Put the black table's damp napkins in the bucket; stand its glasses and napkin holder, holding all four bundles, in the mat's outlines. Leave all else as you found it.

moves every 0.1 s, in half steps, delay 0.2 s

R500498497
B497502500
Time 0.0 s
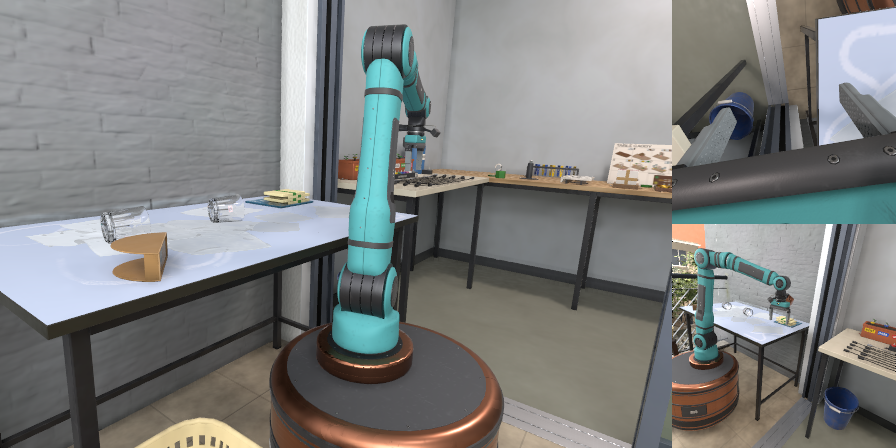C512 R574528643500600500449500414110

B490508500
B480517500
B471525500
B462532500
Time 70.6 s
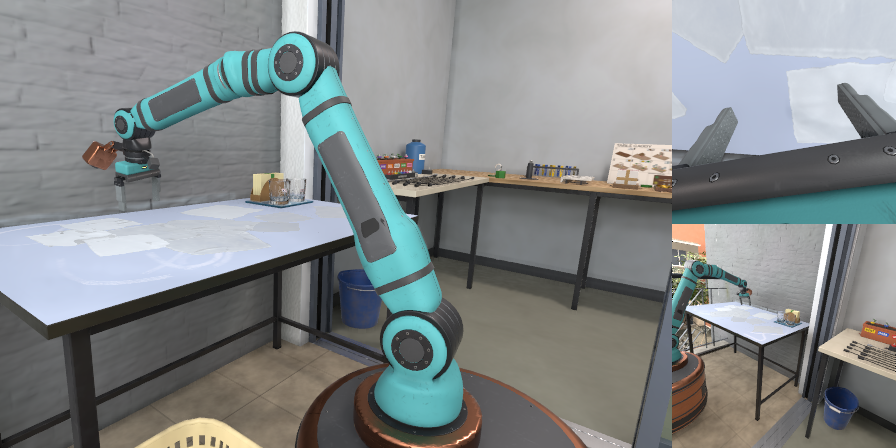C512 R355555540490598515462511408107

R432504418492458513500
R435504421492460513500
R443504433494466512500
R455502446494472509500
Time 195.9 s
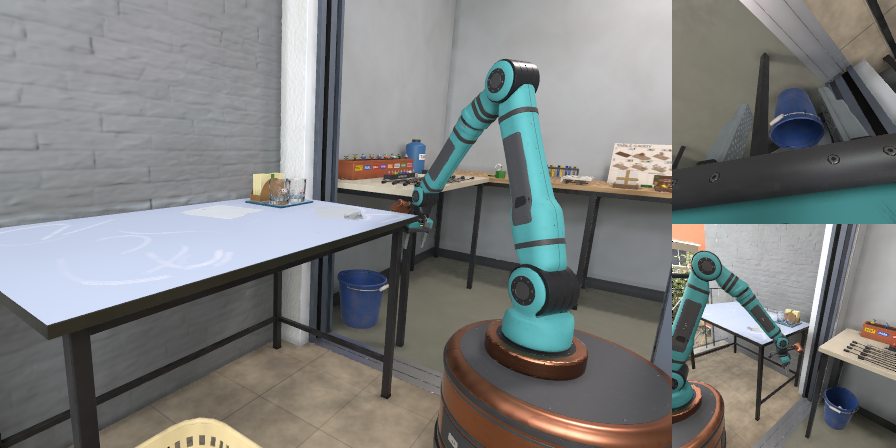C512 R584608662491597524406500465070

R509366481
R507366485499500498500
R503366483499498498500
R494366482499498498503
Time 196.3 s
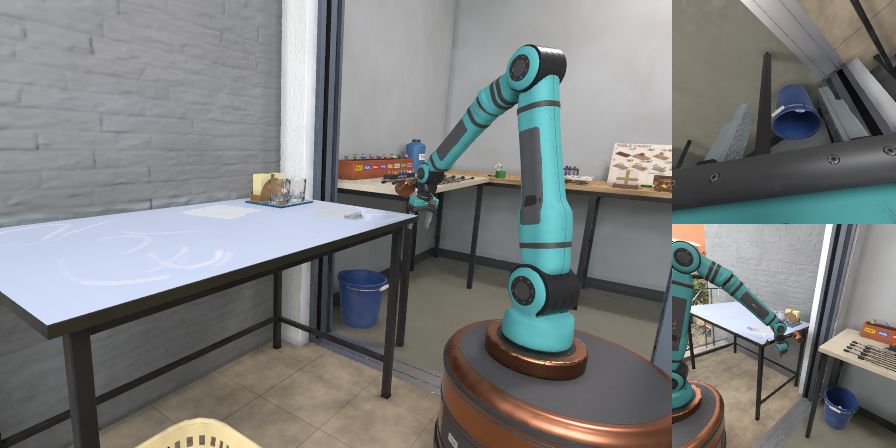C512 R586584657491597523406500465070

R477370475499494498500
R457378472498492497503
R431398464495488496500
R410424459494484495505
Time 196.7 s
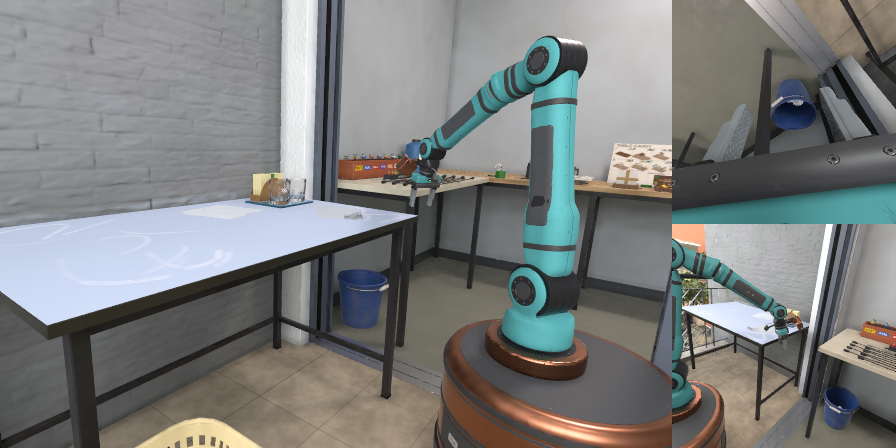C512 R586561654491597522407500463073

R391454456492482493500
R380478455492480493504
R375500455492478493500
R375514455491478494504
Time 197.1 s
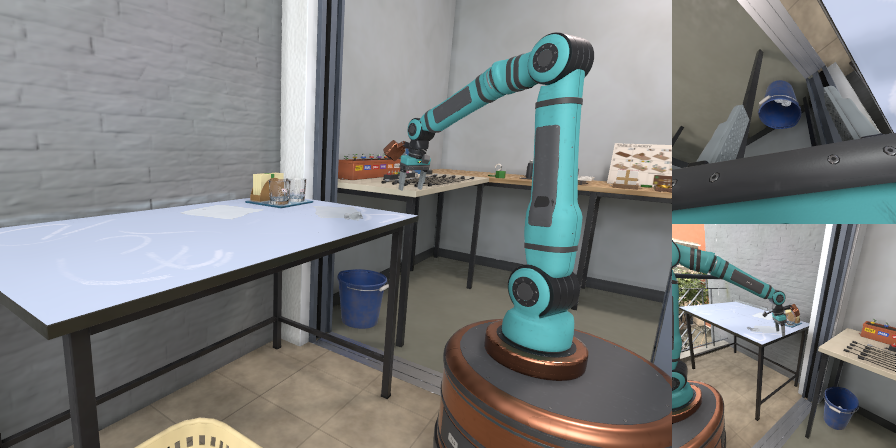C512 R571546647493598519411502455081

R376520457491478494500
R375522458491478494504
R375522458492478496500
R374522457490478497505
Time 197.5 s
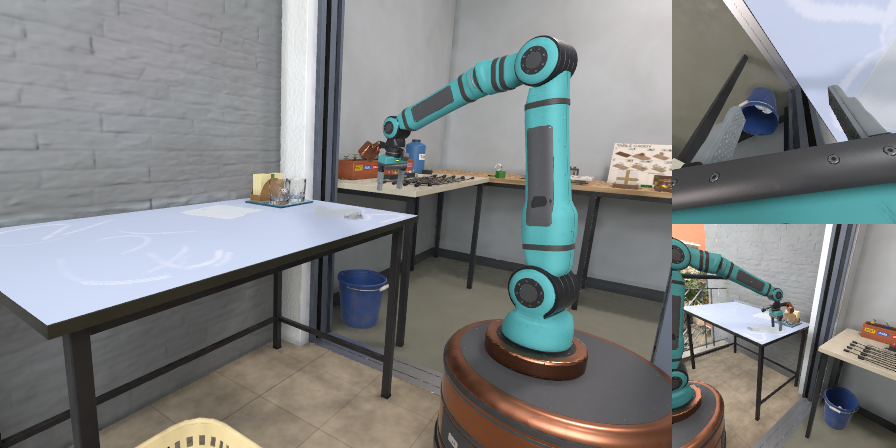C512 R549548640496599513418504444089

R375522455490478497500
R376522457490478497504
R378522459490480497500
R382520461490480497500
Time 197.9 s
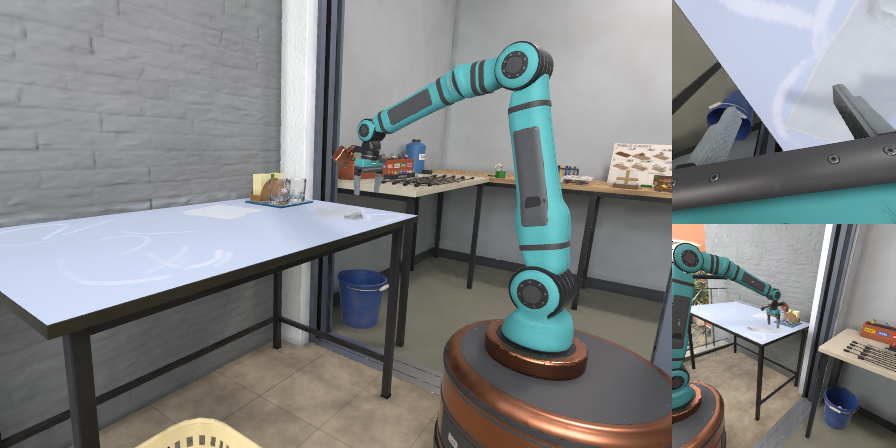C512 R527552632498600507426503433098

R398518466493482498500
R421514471494486499500
R455506483
R481500491498498501503
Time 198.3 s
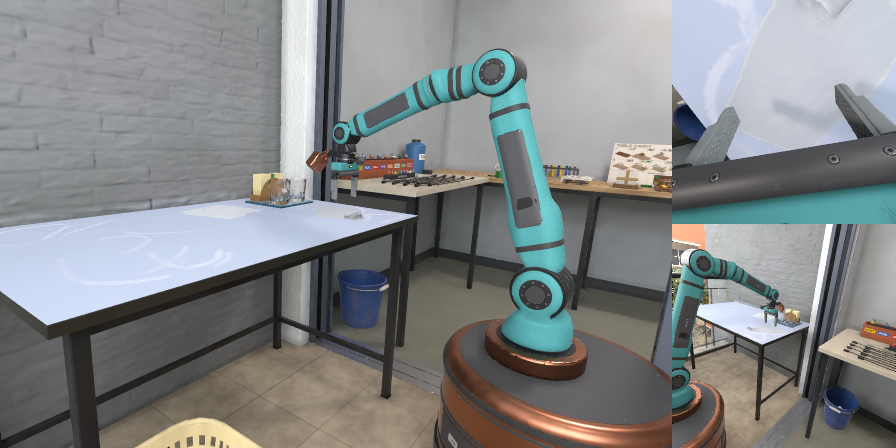C512 R506556626500600502435501424102

hold
hold
hold
hold
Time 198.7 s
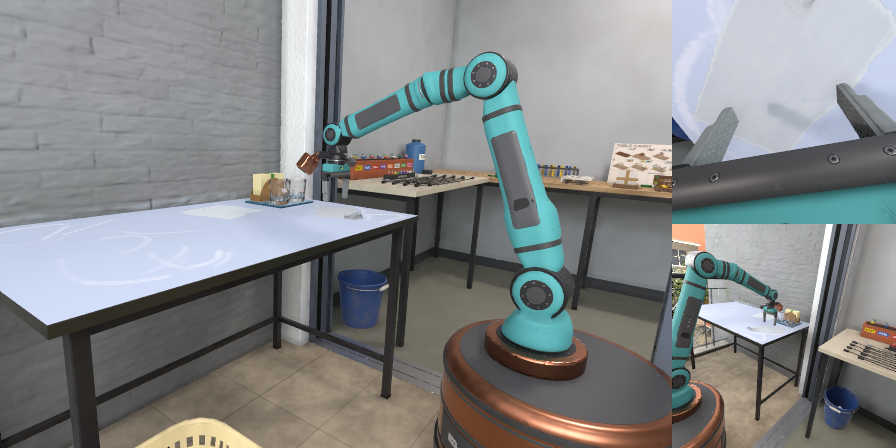C512 R500557623500600501438500422105

hold
hold
hold
R502500499
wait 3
R502514499
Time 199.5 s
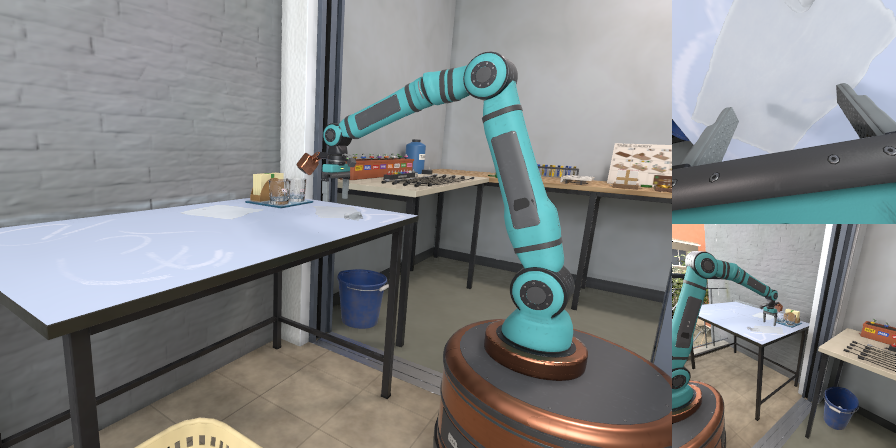C512 R500557623500600501438500422105

R504532499499498498500
R506548498
R506548498
R505540496
R503528498
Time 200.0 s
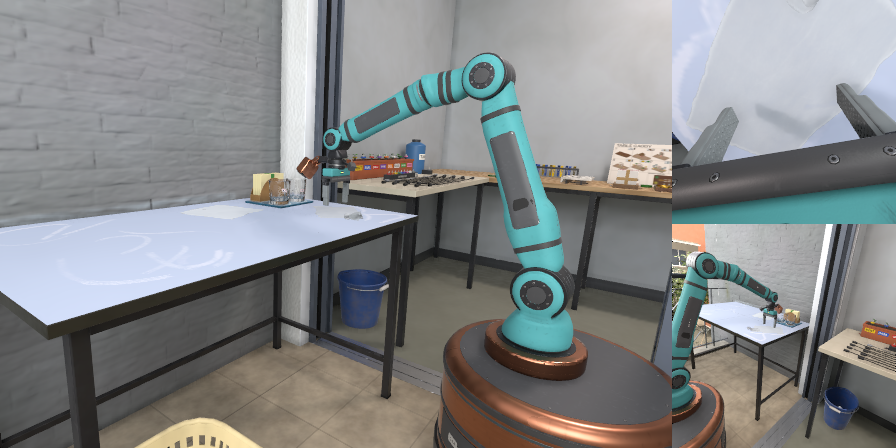C512 R501563623501600500438500421105

R502516499
hold
R500502500500500500497
R502502499500500500490
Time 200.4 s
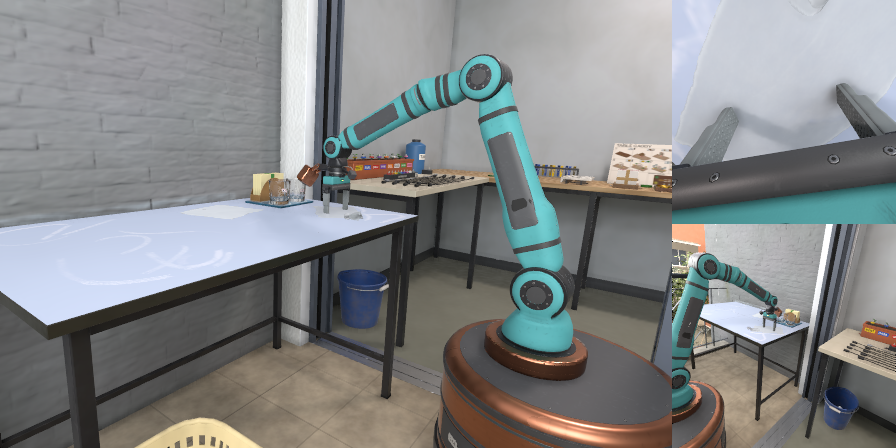C512 R501568623500600500438500421105

R502502499500500500490
R502502499500500500490
R500502497500500500490
R500502497500500500490
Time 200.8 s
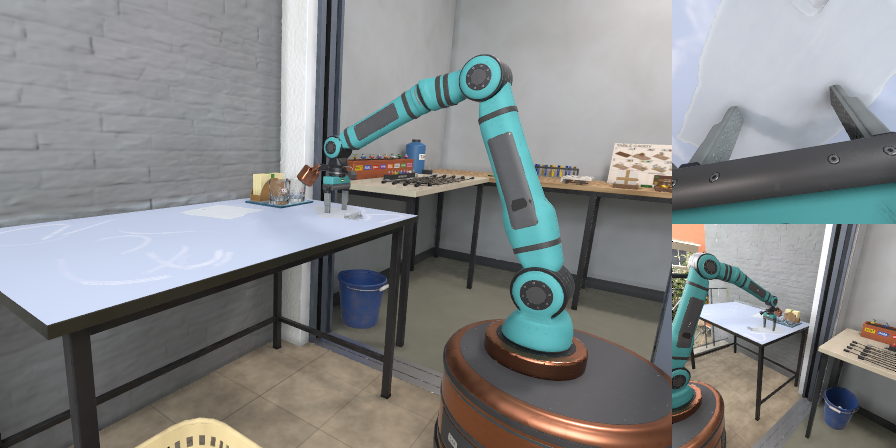C512 R501568623500600500439500421092

R500502497500502500490
R502502499500502500490
R500502500500500500490
R500502500500500500490
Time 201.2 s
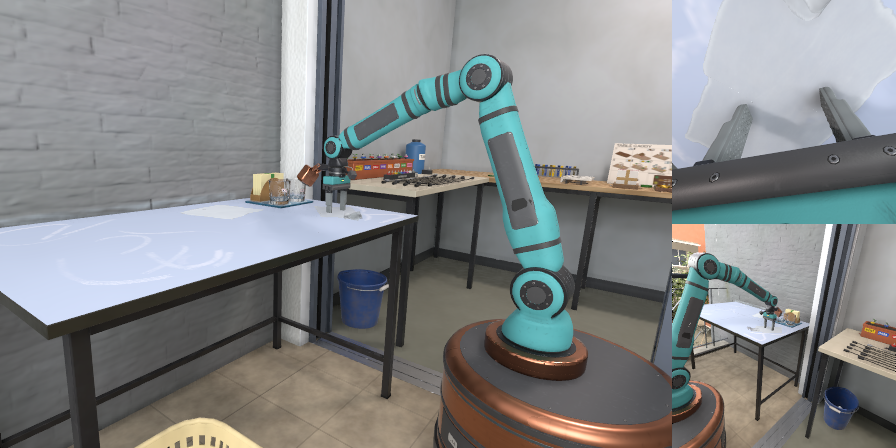C512 R501568623500600500438500421073

R500502500500500500490
R502502499500500500490
R502502499500500500490
R502502499500500500490
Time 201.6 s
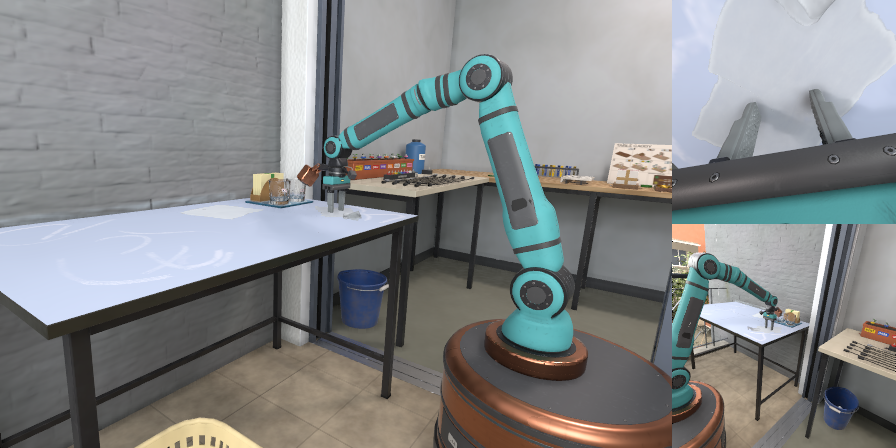C512 R501568623500600500438500421046

R500502497500500500490
R500502497500500500490
R500502497500500500490
R502502499500500500490
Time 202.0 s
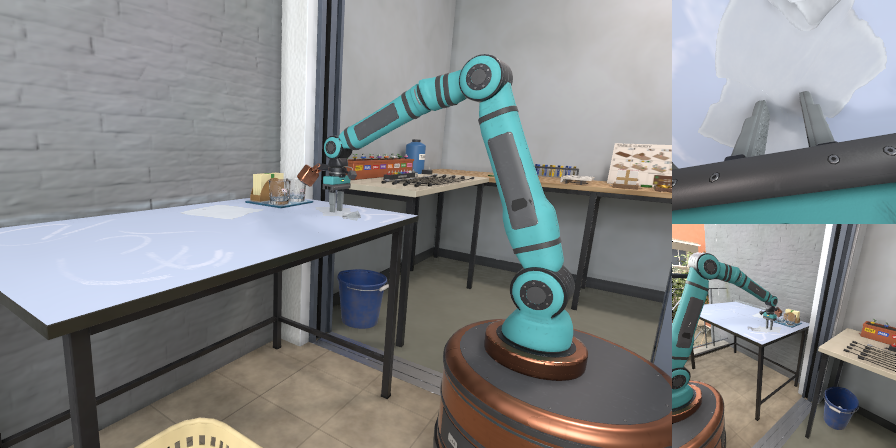C512 R501568623500600500438500421033

R502502499500500500490
R502502499500500500492
R502502499500500500493
hold
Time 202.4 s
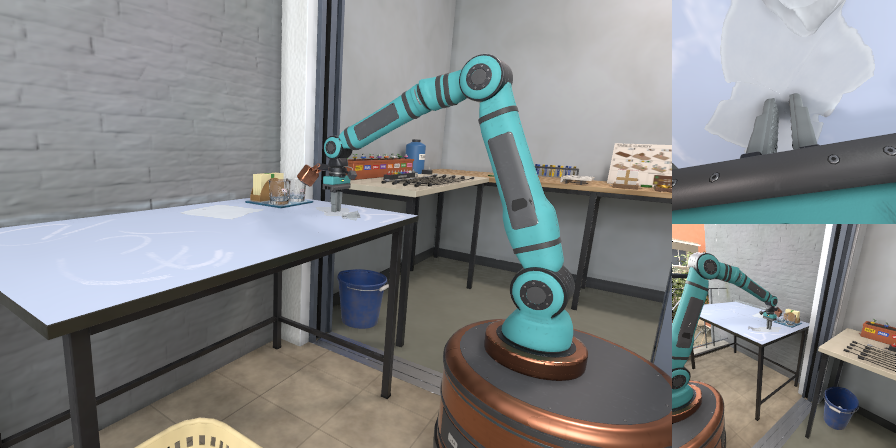C512 R501568623500600500438500421014

R502502499500500500495
hold
hold
hold
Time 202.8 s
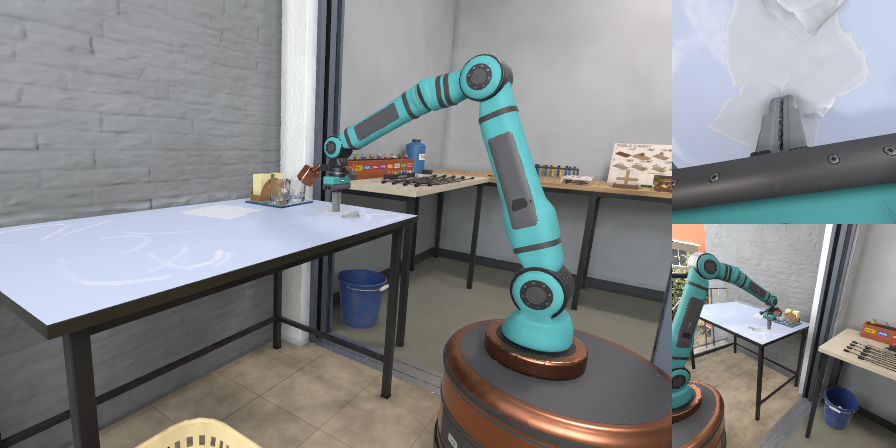C512 R501568623500600500438500421002

R502496499
R502486499
R507464502
R514438505
R522412506
R528394507
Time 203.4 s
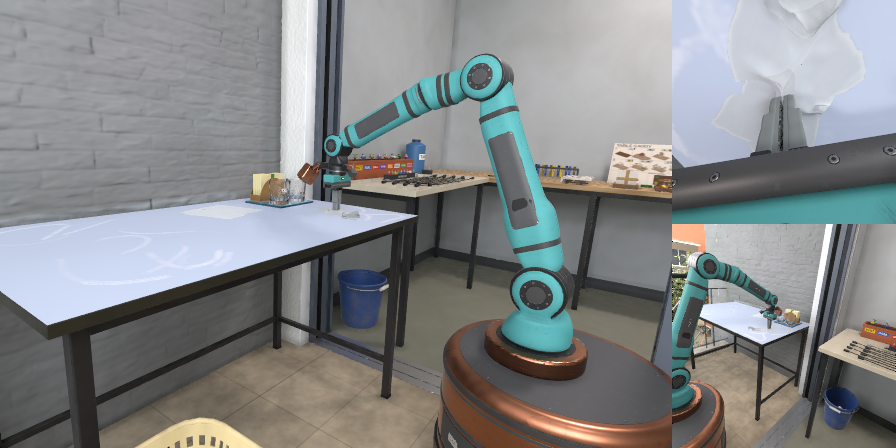C512 R501565624500600500438500421002

R530384510
R530380510
R530384510
R529390509
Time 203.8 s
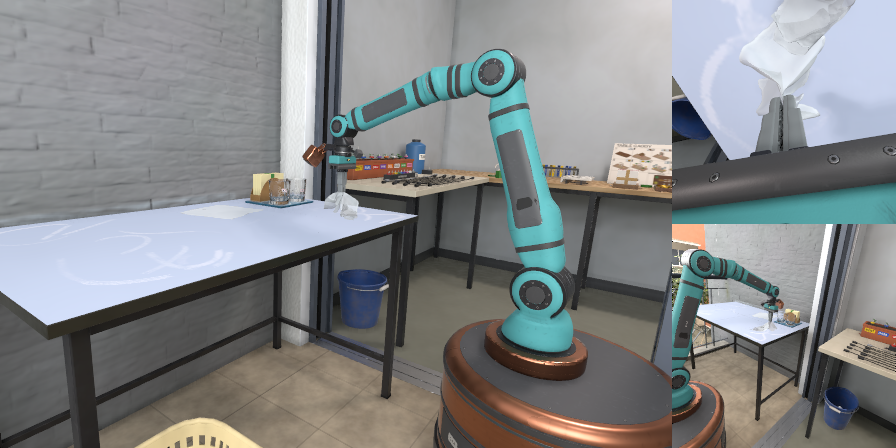C512 R506547625499600500438499421002

R525406507
R519428506
R511458502
hold
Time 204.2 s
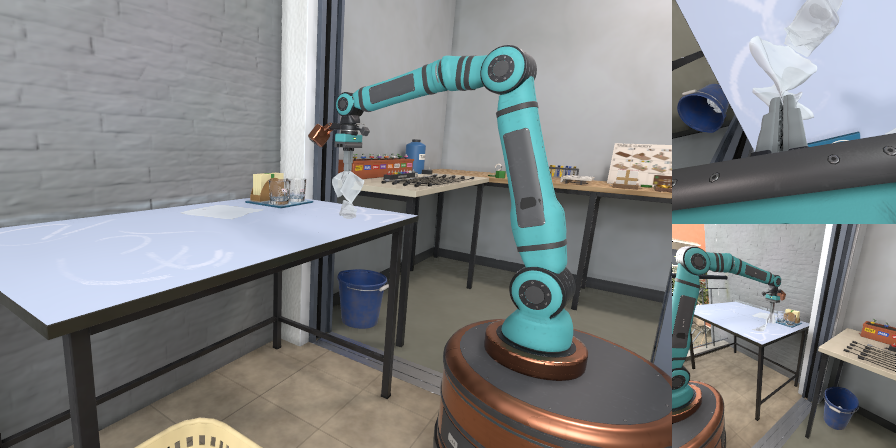C512 R511528627499600500438499421002

R502494499
hold
hold
hold
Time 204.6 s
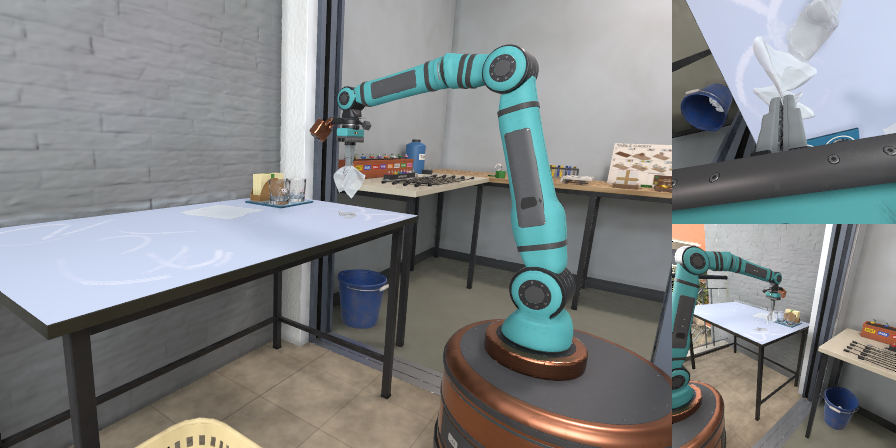C512 R511525628500600500438500421002

hold
hold
hold
hold
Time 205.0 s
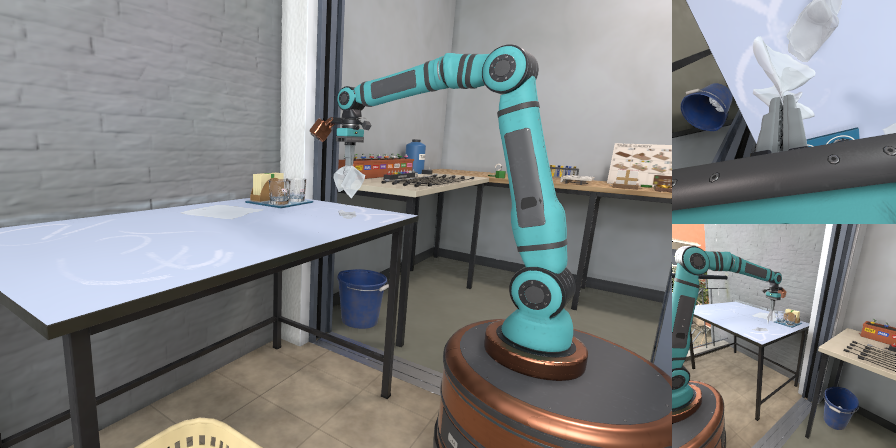C512 R511525628500600500438500421002

hold
hold
hold
hold
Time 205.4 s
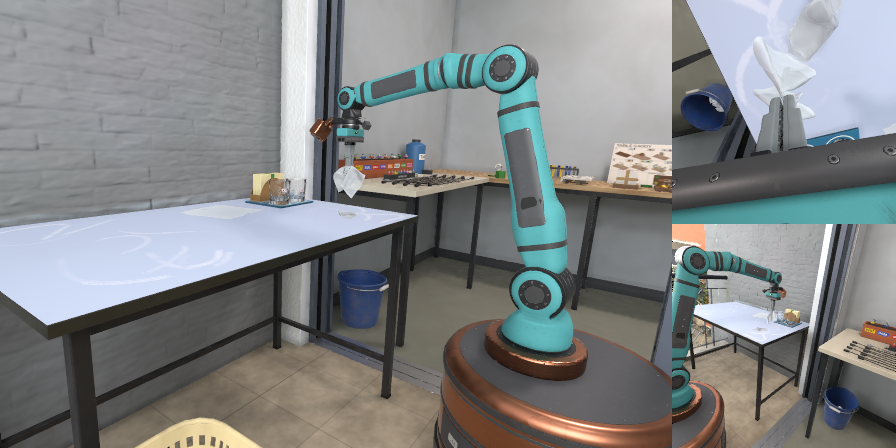C512 R511525628500600500438500421002

hold
hold
R527496510503506500500
R557496523506512501500
R591496540508520504500
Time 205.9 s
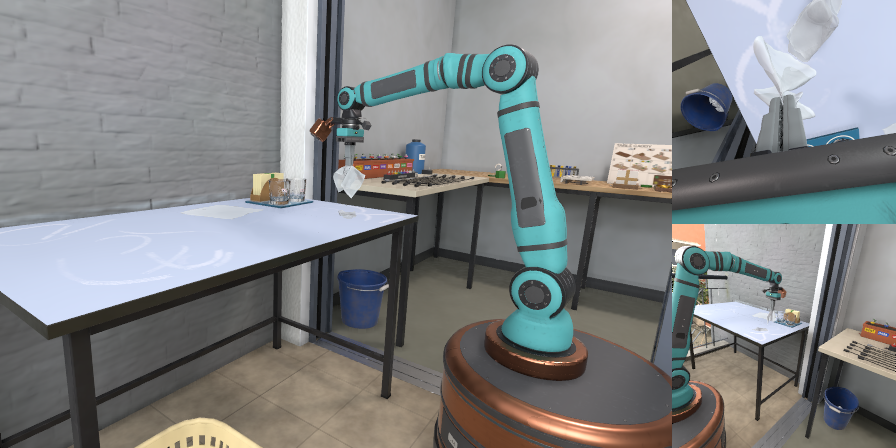C512 R511525628500600500438500421002

R613498549511522504500
R622498554511526504500
R626496556511526504500
R626496556511526504500
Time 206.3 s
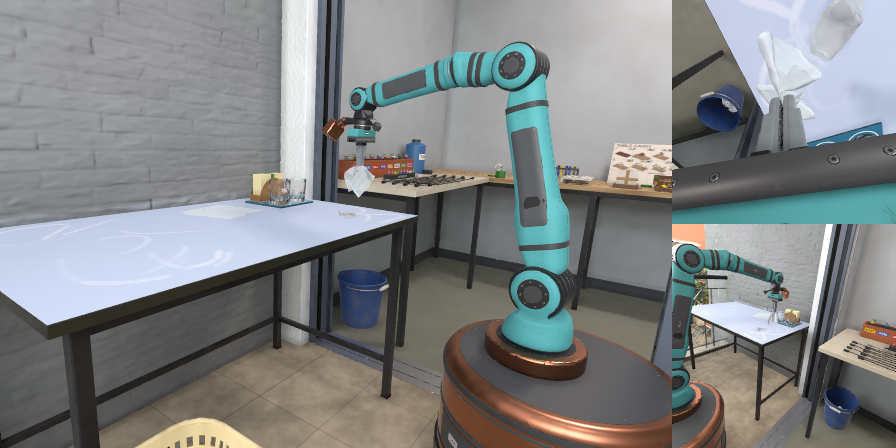C512 R527525635497600504430501429002

R626498556512526506500
R626502553512526506500
R625508555512526506500
R624522553511526504500
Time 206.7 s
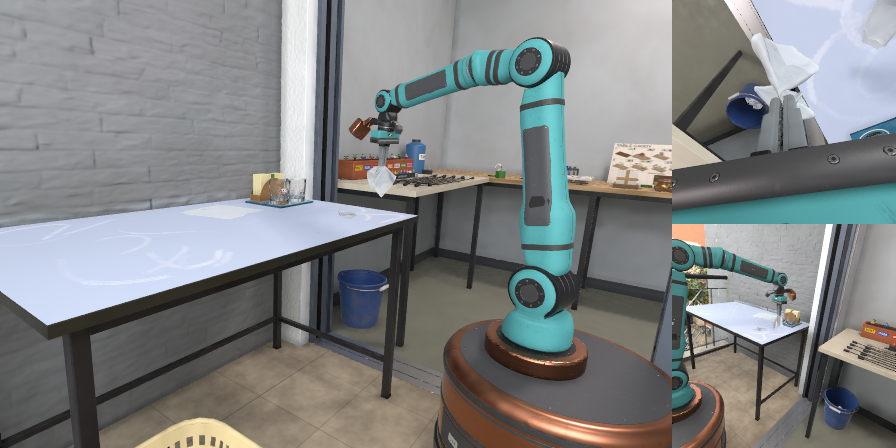C512 R546525644495599510420502440002

R618538552509524506500
R607562548509522506500
R594582540509518506500
R574604533508514504500
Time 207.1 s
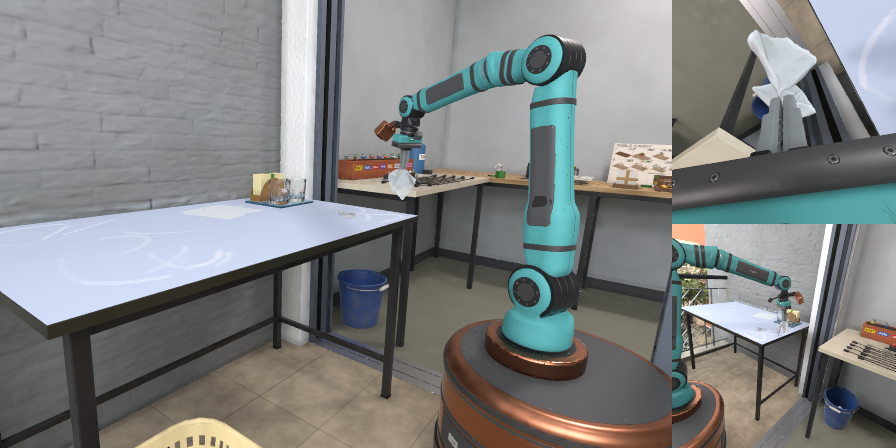C512 R568528654493598517412502453002

R557618523505512504500
R535628514
R522632506
R508632501
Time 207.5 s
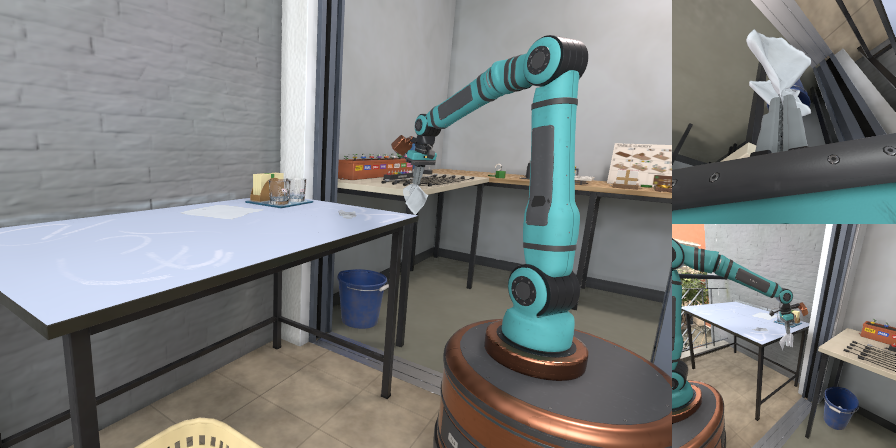C512 R583548661491597522407500463002

R504634499
R502634499
R502634499
R498634501501502502500
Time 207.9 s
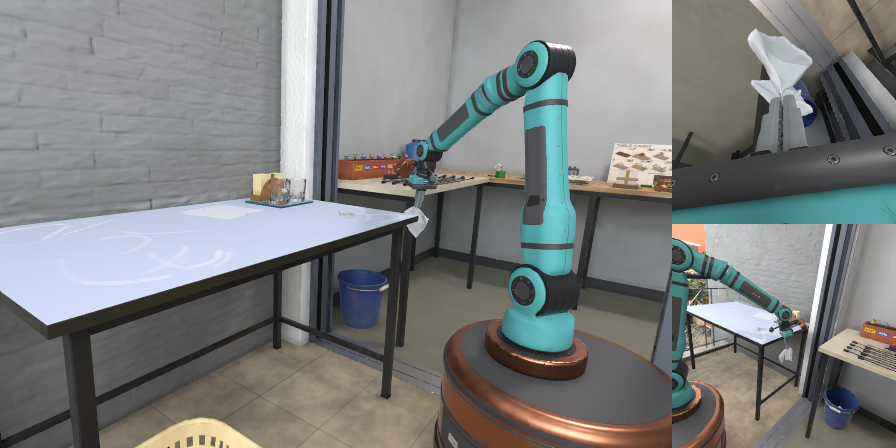C512 R585569662492597522407500464002

R496632505
R493632515503500500500
R491630524503500500500
R486626538504500502500
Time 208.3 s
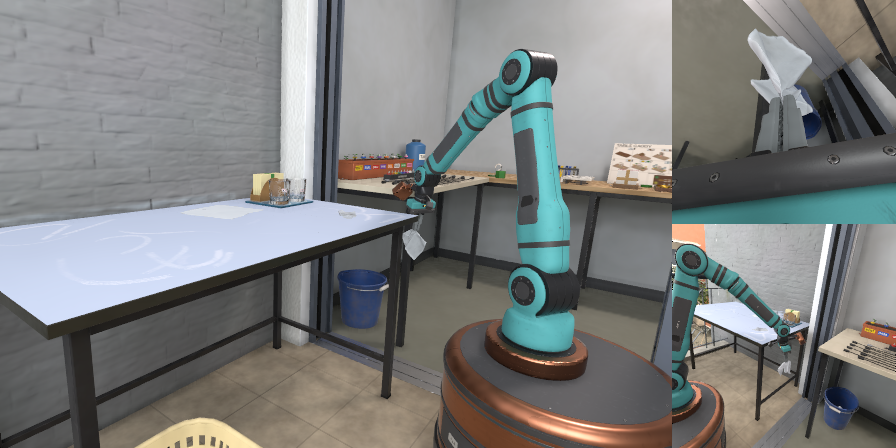C512 R585594662491597522407500464002

R481622549507500502500
R476614562508500504500
R472606573510500503500
R465592588510500503500
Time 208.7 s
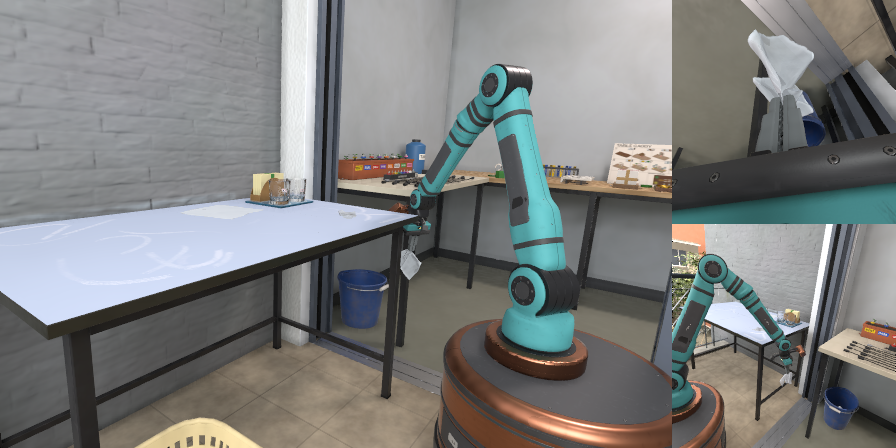C512 R582620670491596525407500464002

R461582598511500504500
R456568609514500505500
R457556616514500505500
R453542622514500505500
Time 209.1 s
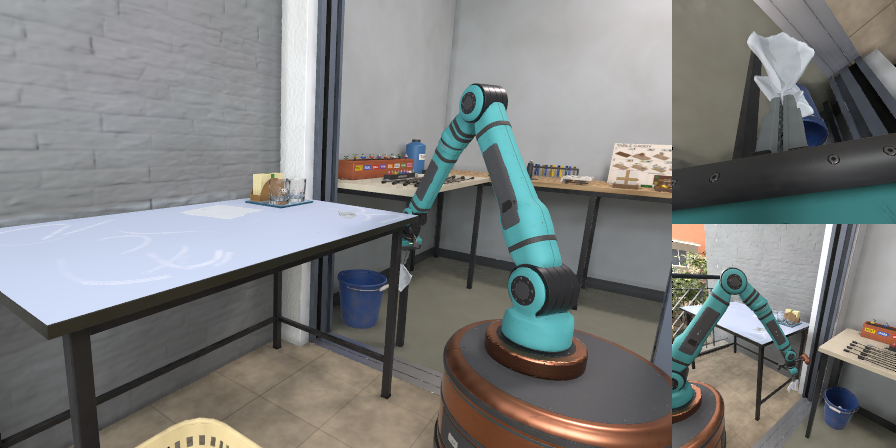C512 R577635683489595529407500464002

R454530626515500507500
R452522627515500507500
R452514630515500507500
R450510631515500507500
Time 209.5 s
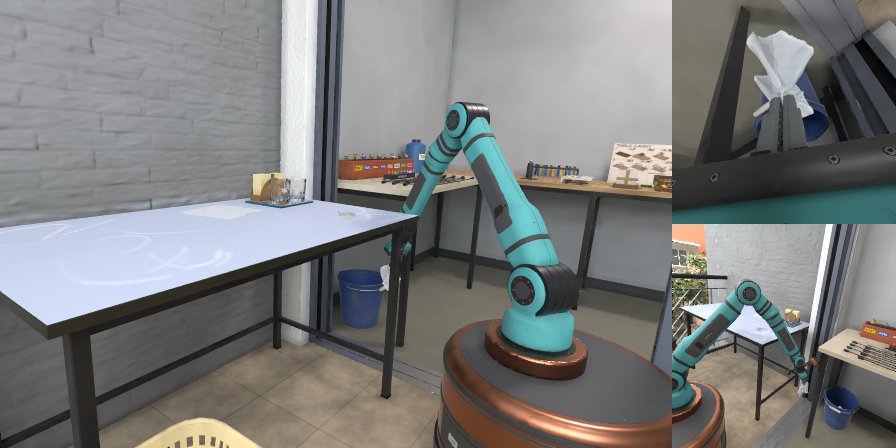C512 R569645704486592536407500464002

R450508631516500505500
R450508631516500505500
R450508631516500505500
R450508631515500507500
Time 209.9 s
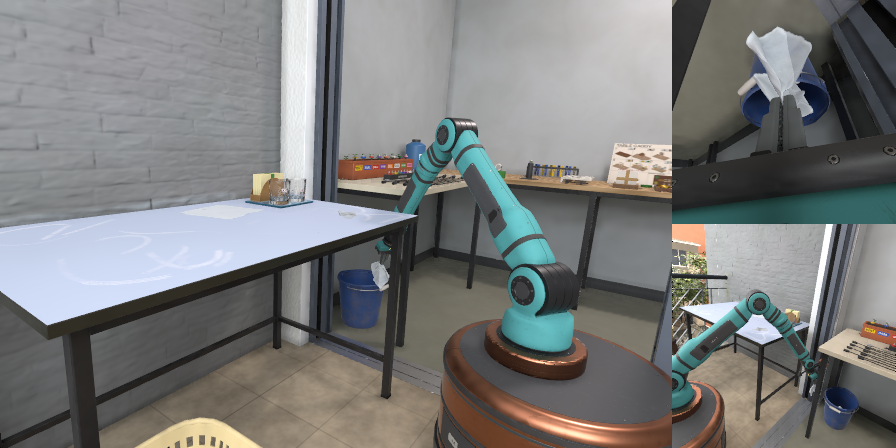C512 R559649730483588544407500464002

R451510628515500507500
R451520626514500505500
R453536622512500503500
R457558611510500503500
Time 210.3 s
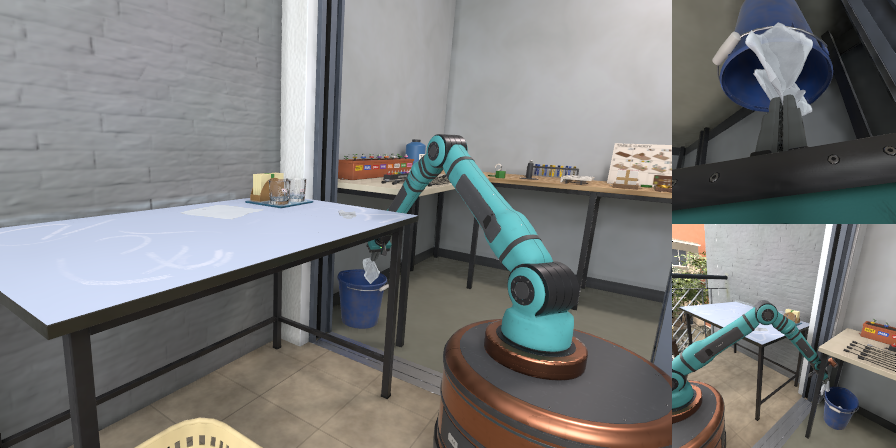C512 R551651750480584550407500464002

R464576599
R469594583
R473604572
R476612562500502500500
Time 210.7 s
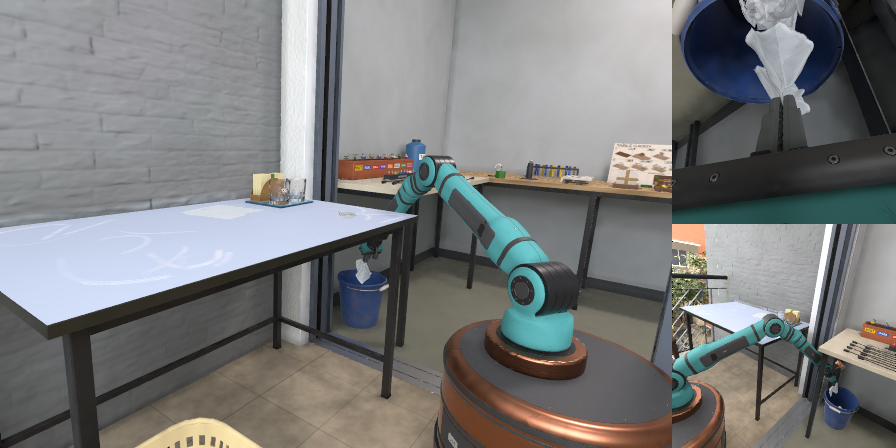C512 R543661770479581554407500464002

R478610558
R481594549497500500500
R486570538500500500540
R492536523500500500540
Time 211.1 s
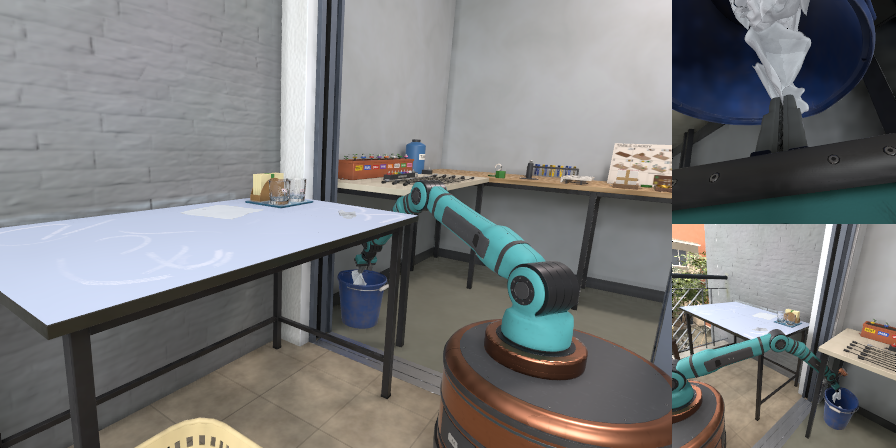C512 R539681783480582554407500464002

R497512510501500502540
R500498500500500500532
hold
hold
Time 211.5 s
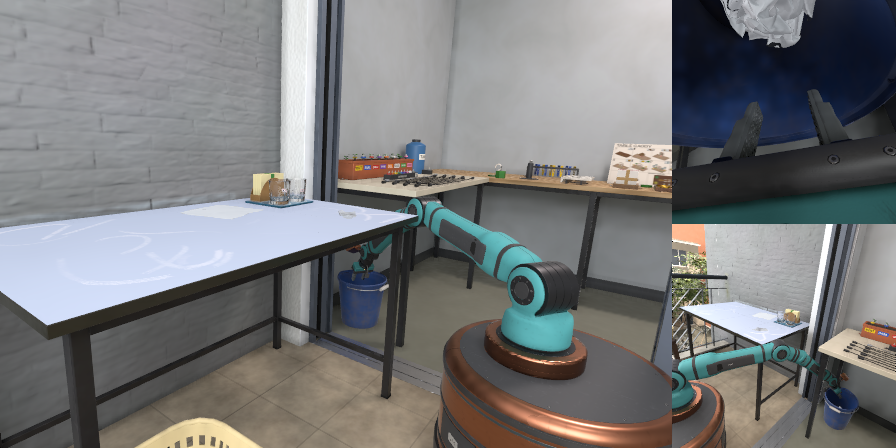C512 R537691788480582553407500464056

R500496500
hold
hold
hold
